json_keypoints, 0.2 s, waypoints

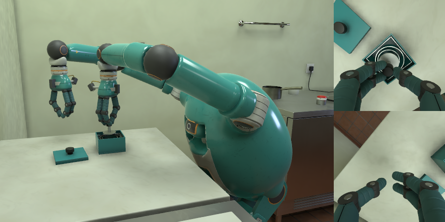R 614 -194 116, -1 2 -100, -68 73 2, 10, tips 0 -14 145, 12 13 146, -12 13 146. L 463 -61 107, 1 1 -100, -73 -68 -2, 9, tips 0 14 145, 12 -13 146, -12 -12 146. Base. Camera 661 956 375, -37 -90 -22, -93 38 1
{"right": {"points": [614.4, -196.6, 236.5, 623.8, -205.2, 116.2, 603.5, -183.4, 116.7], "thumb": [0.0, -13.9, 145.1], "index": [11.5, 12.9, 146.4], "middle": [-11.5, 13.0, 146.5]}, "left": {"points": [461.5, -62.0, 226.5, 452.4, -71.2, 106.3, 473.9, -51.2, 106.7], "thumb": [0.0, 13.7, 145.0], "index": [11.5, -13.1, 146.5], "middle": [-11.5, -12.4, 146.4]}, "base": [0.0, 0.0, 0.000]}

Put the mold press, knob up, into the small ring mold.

{"right": {"thumb": [0.0, -13.5, 145.1], "index": [11.5, 12.2, 146.3], "middle": [-11.5, 12.8, 146.4]}, "left": {"points": [459.5, -59.1, 215.5, 454.9, -66.0, 95.4, 469.7, -52.5, 95.7], "thumb": [0.0, 4.1, 141.3], "index": [11.5, -4.7, 143.0], "middle": [-11.5, -5.3, 143.7]}, "base": [-0.2, 0.1, 0.000]}
